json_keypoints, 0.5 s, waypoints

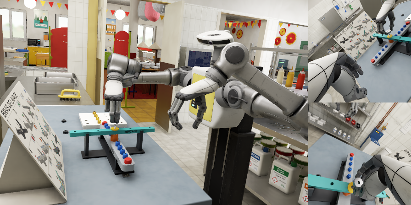R 609 153 149, 0 0 -100, 34 94 0, 21, tips 16 33 134, 25 70 135, 7 71 135, -11 47 60. L 467 451 220, 0 0 -100, -97 26 0, 36, tips 14 -24 134, 25 -77 135, 7 -77 135, -11 -77 131. Base. Camera 841 1064 440, -38 -90 -23, -92 37 9
{"right": {"points": [609.3, 153.5, 269.2, 602.3, 133.7, 149.3, 616.4, 172.6, 149.2], "thumb": [15.6, 32.8, 134.2], "index": [25.4, 70.1, 134.7], "middle": [6.7, 70.7, 135.2], "ring": [-10.7, 47.0, 60.2]}, "left": {"points": [467.1, 451.0, 339.9, 439.6, 458.3, 219.9, 494.0, 443.8, 219.8], "thumb": [14.3, -24.2, 133.8], "index": [24.8, -76.7, 135.4], "middle": [6.6, -76.7, 135.3], "ring": [-11.1, -77.0, 131.3]}, "base": [0.0, 0.0, 0.000]}

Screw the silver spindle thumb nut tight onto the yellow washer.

{"right": {"points": [608.7, 152.1, 257.3, 604.2, 139.3, 137.4, 613.3, 164.3, 137.3], "thumb": [15.7, 49.2, 129.2], "index": [24.9, 62.3, 132.4], "middle": [6.4, 62.2, 132.2]}, "left": {"points": [466.6, 450.8, 339.9, 439.7, 457.9, 219.8, 494.5, 443.9, 220.0], "thumb": [14.4, -24.1, 133.5], "index": [25.9, -76.9, 135.5], "middle": [6.6, -76.5, 135.0], "ring": [-11.1, -77.1, 131.6]}, "base": [-0.3, 0.1, 0.000]}
